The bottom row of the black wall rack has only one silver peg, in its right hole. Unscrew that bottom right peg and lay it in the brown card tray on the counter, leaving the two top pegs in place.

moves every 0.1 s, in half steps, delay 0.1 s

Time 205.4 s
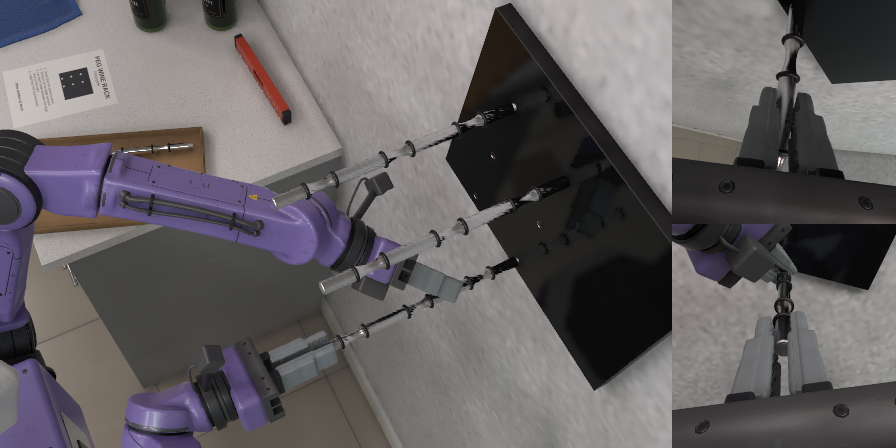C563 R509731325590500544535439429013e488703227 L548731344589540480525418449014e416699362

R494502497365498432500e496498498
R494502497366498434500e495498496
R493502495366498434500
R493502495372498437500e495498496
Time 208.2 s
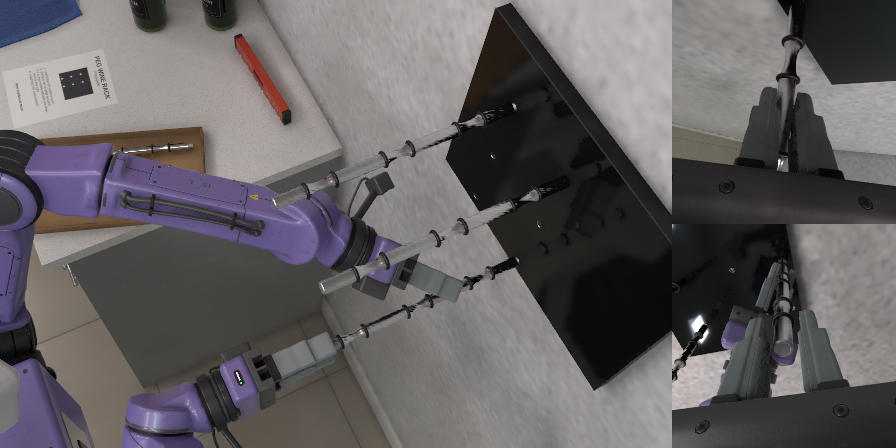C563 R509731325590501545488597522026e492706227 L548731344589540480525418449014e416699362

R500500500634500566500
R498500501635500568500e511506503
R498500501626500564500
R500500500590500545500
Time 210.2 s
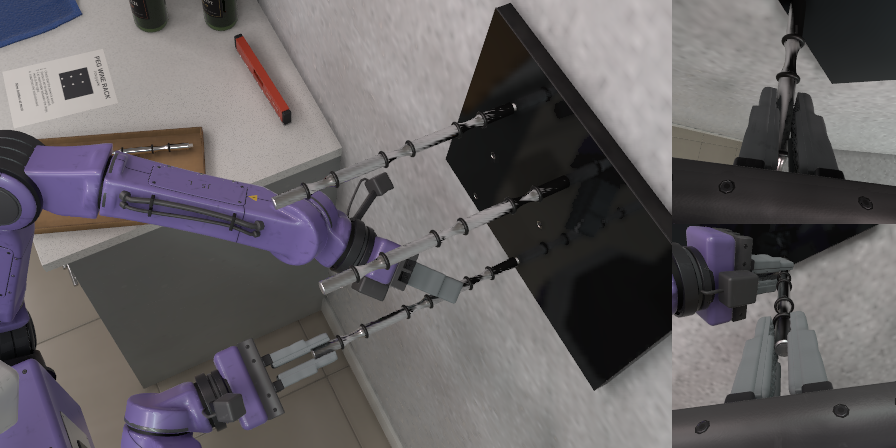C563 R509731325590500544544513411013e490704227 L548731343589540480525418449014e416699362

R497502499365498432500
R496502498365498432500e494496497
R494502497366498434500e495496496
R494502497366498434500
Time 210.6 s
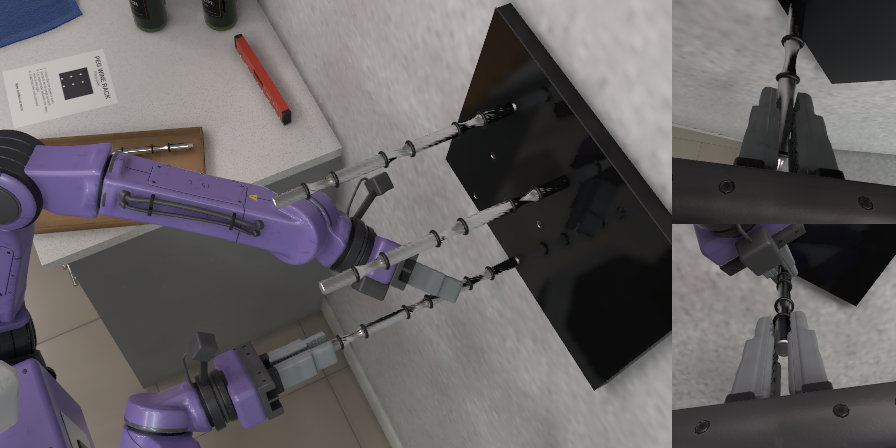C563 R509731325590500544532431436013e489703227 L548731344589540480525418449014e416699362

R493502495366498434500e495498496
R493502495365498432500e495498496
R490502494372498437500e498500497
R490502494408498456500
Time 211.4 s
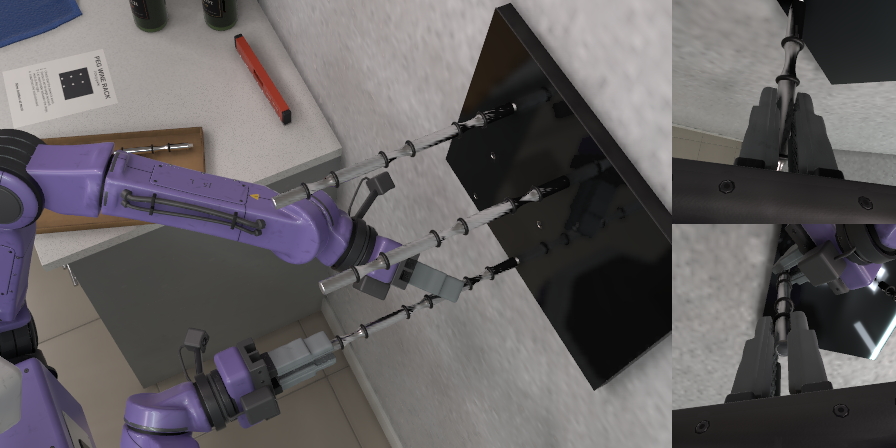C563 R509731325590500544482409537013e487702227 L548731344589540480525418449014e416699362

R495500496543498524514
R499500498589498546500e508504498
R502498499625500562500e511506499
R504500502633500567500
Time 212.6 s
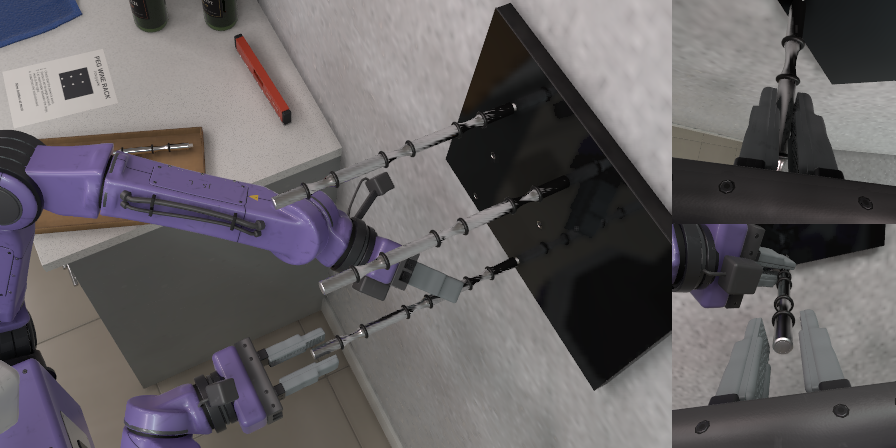C563 R509731325589500545544513411027e490704227 L548731344589540480526418449014e416699362

R500500500635500568500
R500500500635500568500e510506501
R500498500634500566500
R500500500633502567500e509506504
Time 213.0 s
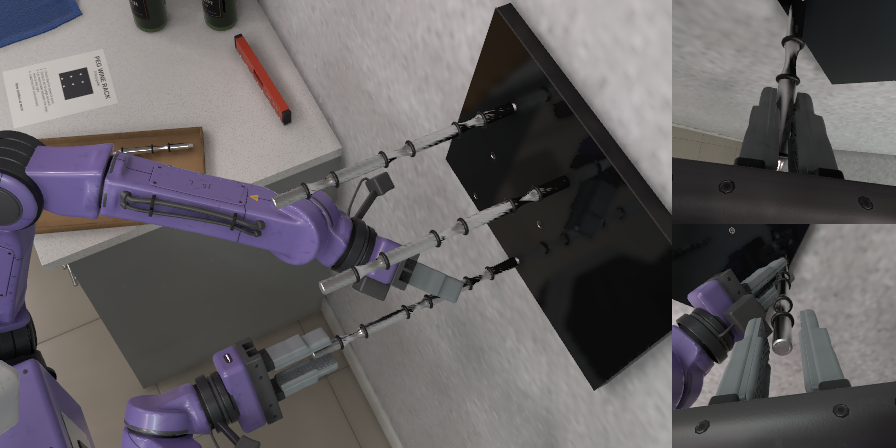C563 R509731324589500545518591464027e491705227 L548731344589540480526418449014e416699362

R498500501633500567500
R498500501634500569500e508508502
R500500500635500568500
R500500500635502568500e508506502
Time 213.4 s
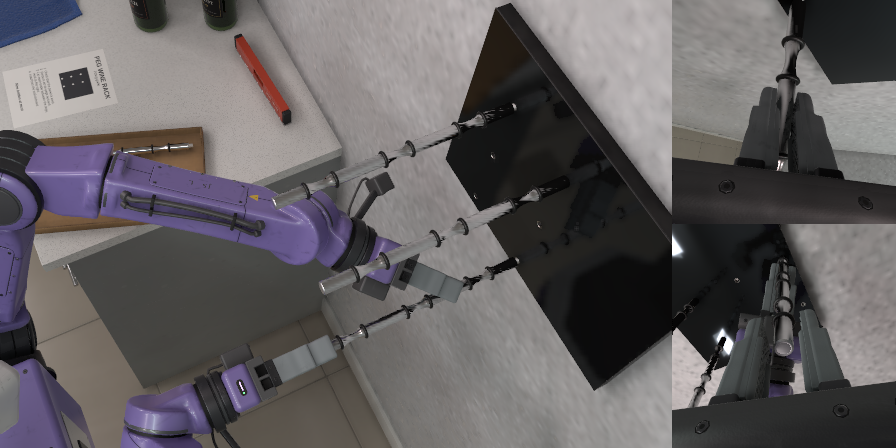C563 R509731325589501545479589541027e492706227 L548731344589540480526418449014e416699362

R500500500634502566500
R498500501626500564500e509508504
R500500500589500543500
R500500500539500519473
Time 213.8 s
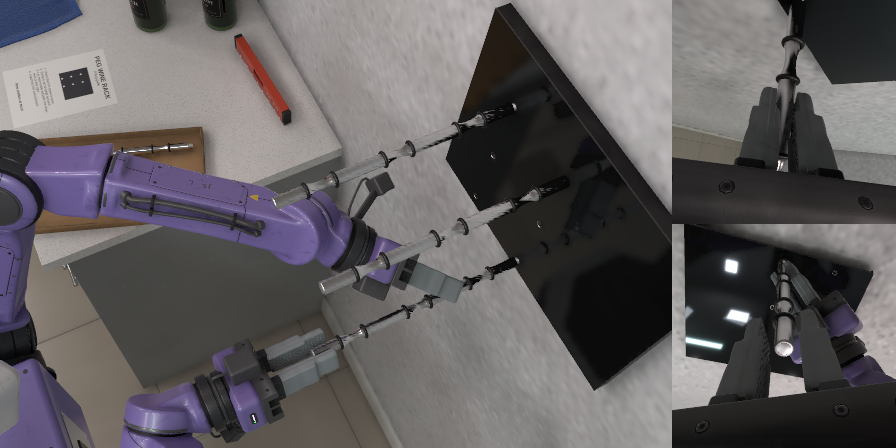C563 R509731325590500545458533584027e493706227 L548731344589540480526418449014e416699362

R500500500470500485500
R498500501414500459500e497498499
R500500500381498441500
R500500500368498435500e499500498
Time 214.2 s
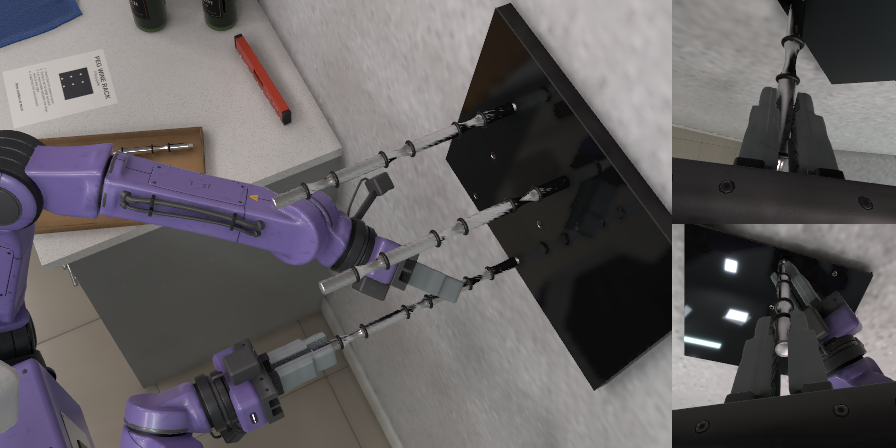C563 R509731325590500544465561571013e493706227 L548731344589540480525418449014e416699362

R498500501366498434500
R498500501365498432500e496498500
R498500501365498432500
R498500501366498434500e497498499
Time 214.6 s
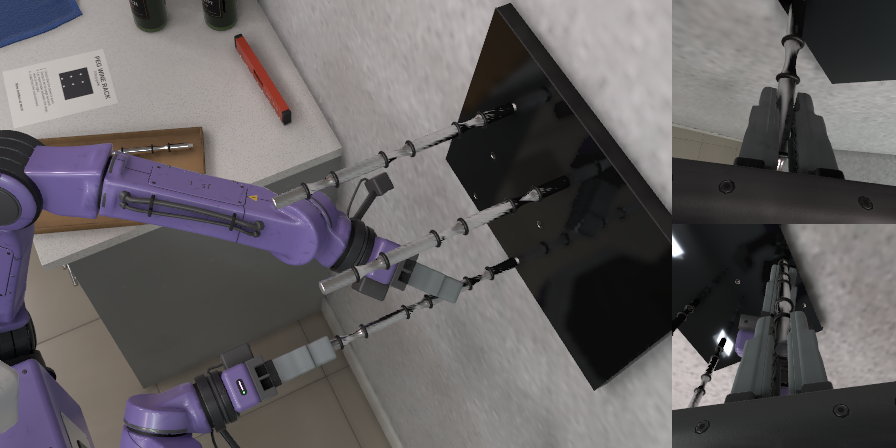C563 R509731324590500544494599512013e492705227 L548731343589540480525418449014e416699362

R498502501366498434500
R498502501366498434500e499500498
R498502501365498432500
R498502501365498432500e499500498
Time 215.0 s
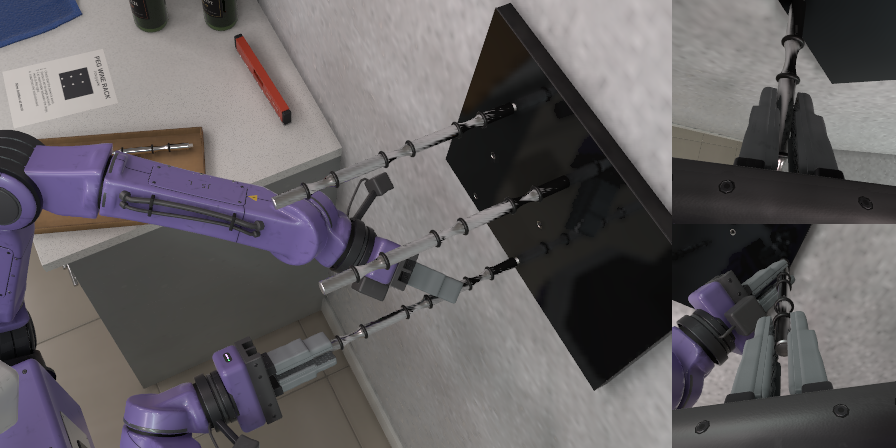C563 R509731324590500544530572438013e491704227 L548731344589540480525418449014e416699362

R498502501365498432500
R498502501366498434500e499500498
R497502499366498434500
R497504499366498434500e499500498
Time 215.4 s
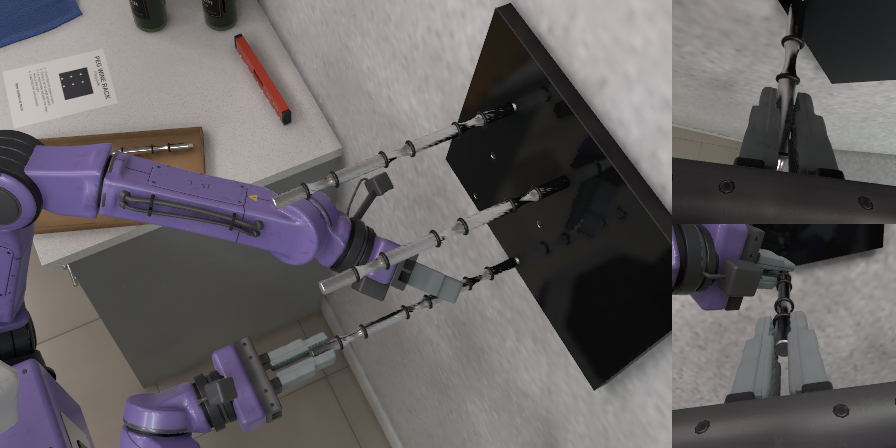C563 R509731325590500544544491411013e490704227 L548731344589540480525418449014e416699362

R496504498363498433500
R496502498363498433500e496498498
R495502496365498432500e496498498
R493502495366498434500e498500497
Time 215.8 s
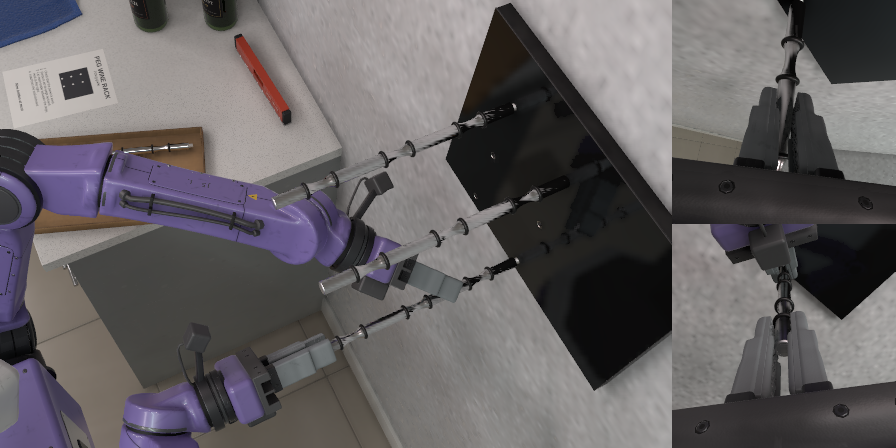C563 R508731325590500544520411460013e488703227 L548731344589540480525418449014e416699362

R493502495366498434500e496498498
R492502493372498437500e495498496
R492502493410498455500e495498496
R492500493452498477500e498500497
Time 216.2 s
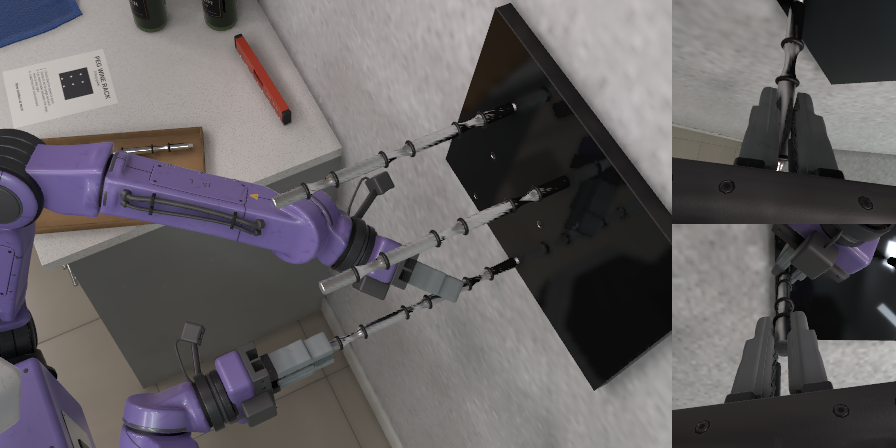C563 R508731325590500544487404526013e488703227 L548731344589540480525418449014e416699362

hold
hold
hold
R495500496545500523513
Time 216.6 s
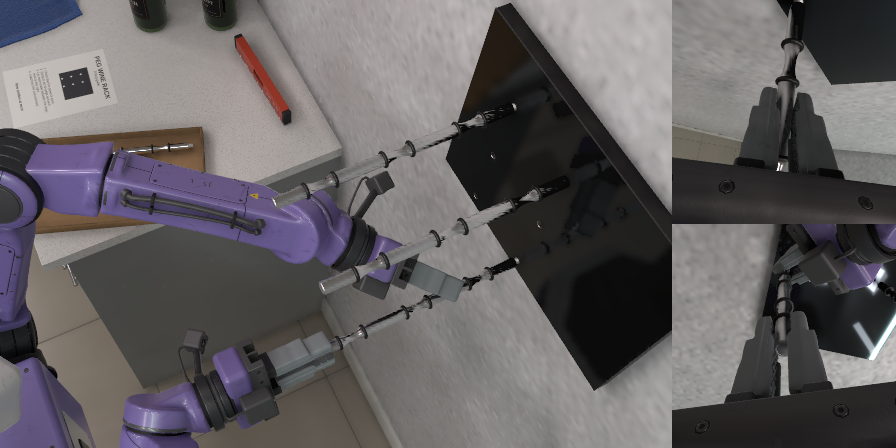C563 R508731325590500544481409538013e488702227 L548731344589540480525418449014e416699362

R499500498590500545500e506504499
R502500499625500562500
R505500501633500567500e513508499
R503500501635500568500
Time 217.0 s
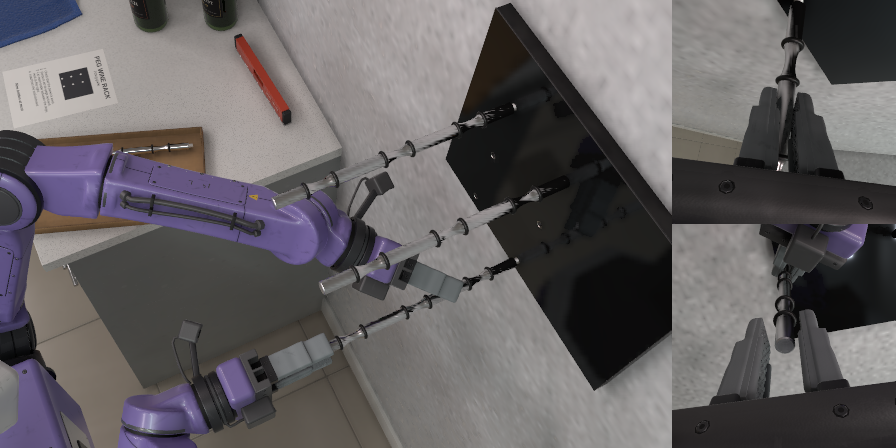C563 R508731324590500544506401488026e488703227 L548731344589540480525418449014e416699362

R500498500634500566500e511506499
R498500501634500566500
R500500500634500566500e510508501
R500500500635500568500
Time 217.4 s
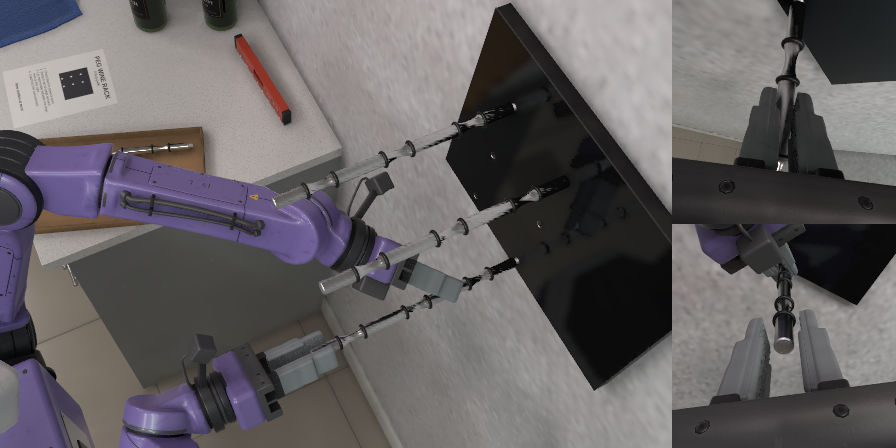C563 R508731324589500545541459419026e489704227 L548731344589540480525418449014e416699362

R500500500635500568500e510506501
R500500500633500567500
R500500500633500567500e508506502
R500500500633502567500
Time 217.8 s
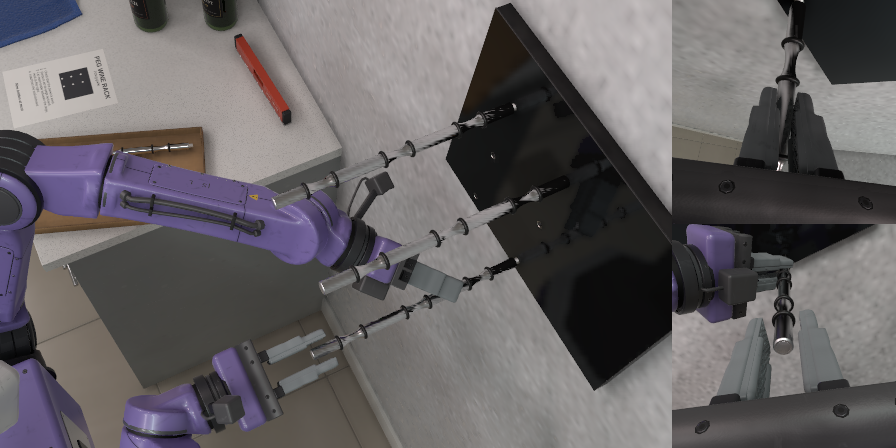C563 R508731324589500545542535416026e490704227 L548731344589540480526418449014e416699362

R500500500635502568500e506506503
R500500500635502568500
R500500500634500566500e510506501
R500500500634500566500
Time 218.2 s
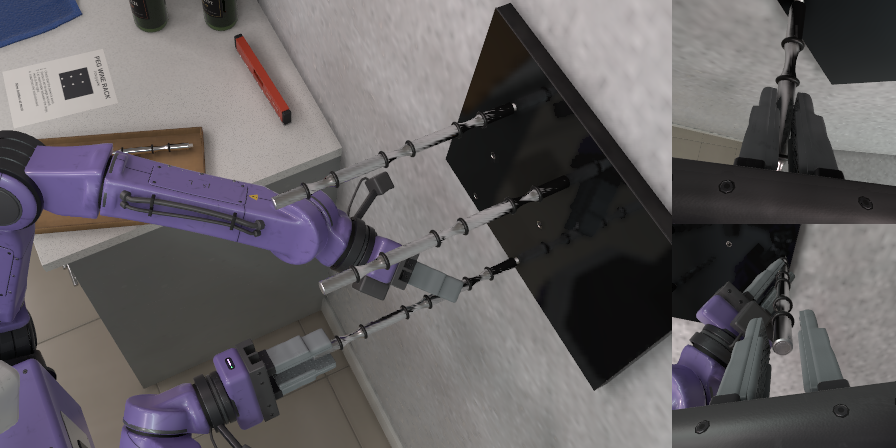C563 R508731324590500545508598482026e491705227 L548731344589540480526418449014e416699362

R500500500634500566500e510506501
R500500500634500569500
R500500500634500569500e510508501
R500500500634500569500
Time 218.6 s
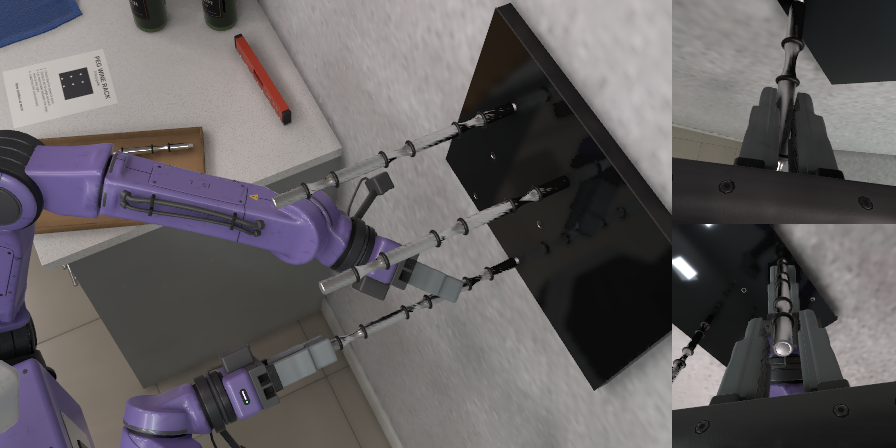C563 R508731325589500545471577557026e492706227 L548731344589540480526418449014e416699362

R500500500626502564500e508506502
R500500500590502545500
R500500500540500518474
R500500500470500485500e500500500
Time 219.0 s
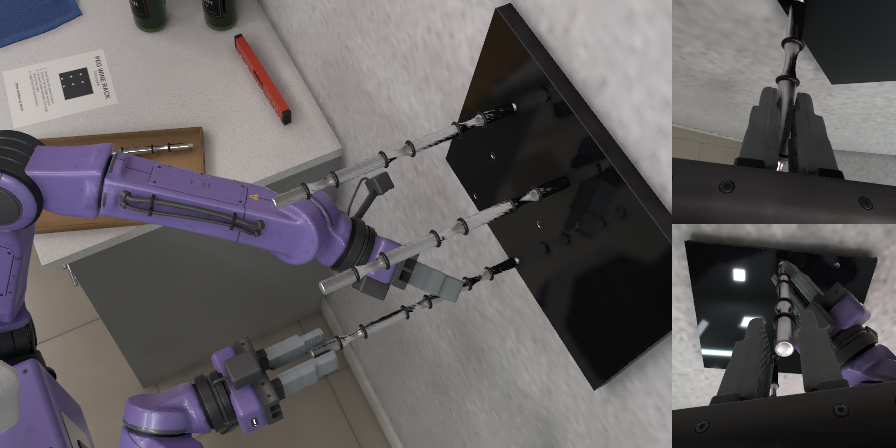C563 R509731325590500544457522587013e493706227 L548731344589540480526418449014e416699362

R500500500416498458500
R498500501381498441500e496496498
R498500501368498435500e495496499
R498500501365498432500e497498499
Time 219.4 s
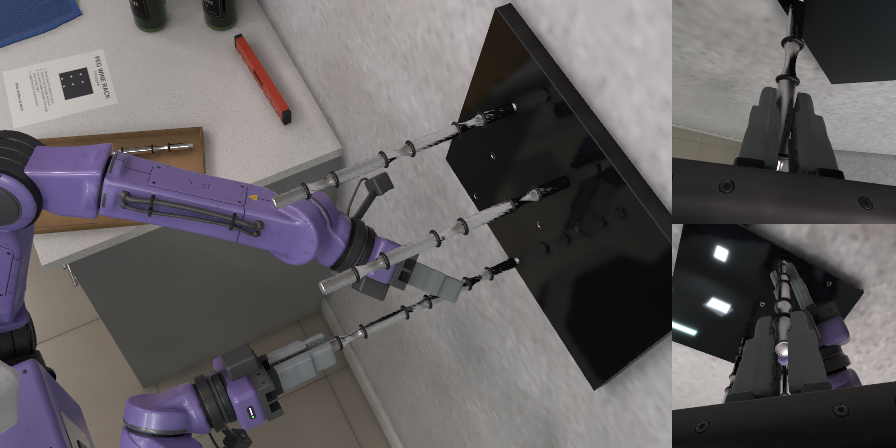C563 R509731324590501544468569565013e493706227 L548731344589540480525418449014e416699362

R498500501365498432500
R498500501365498432500e496498498
R498500501366498434500
R498502501366498434500e499500498
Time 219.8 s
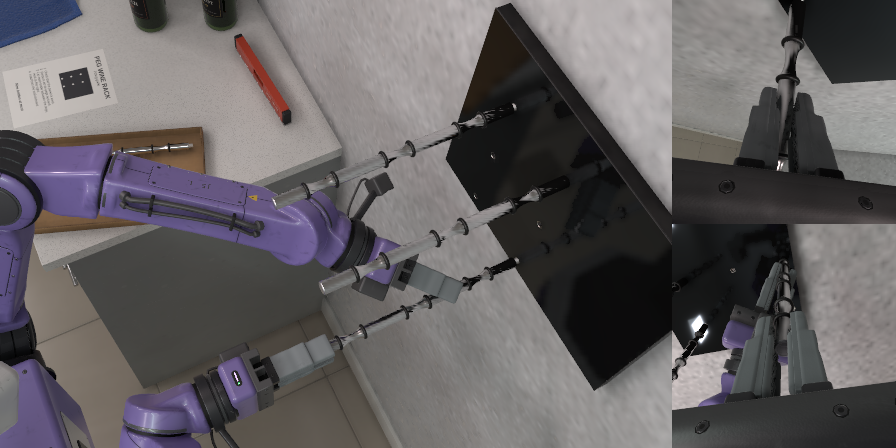C563 R509731324590500544504600491013e491705227 L548731343589540480525418449014e416699362

R498502501366498434500
R498502501365498432500e499498498
R498502501365498432500e499498498
R498502501365498432500
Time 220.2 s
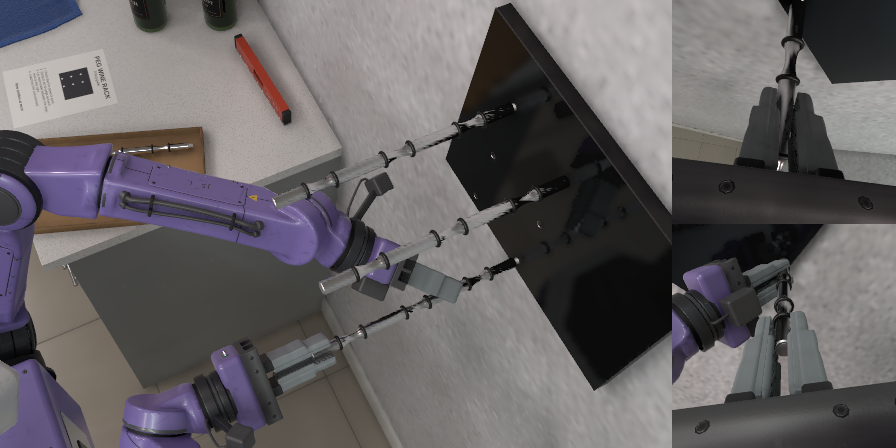C563 R508731324590500544540545420013e491704227 L548731344589540480525418449014e416699362

R498502501366498434500e496498498
R497500499366500434500e496498498
R497500499366500434500
R496500498365498432500e495498496
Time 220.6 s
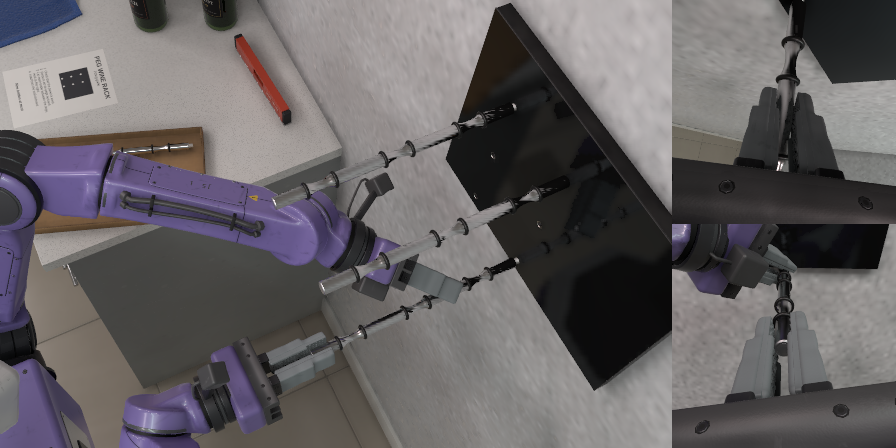C563 R508731324590500544542469415013e490704227 L548731343589540480525418449014e416699362

R494500497365498432500e495496496
R494500497366498434500e498498497
R493500495366498434500
R491500496366498434500e497498495
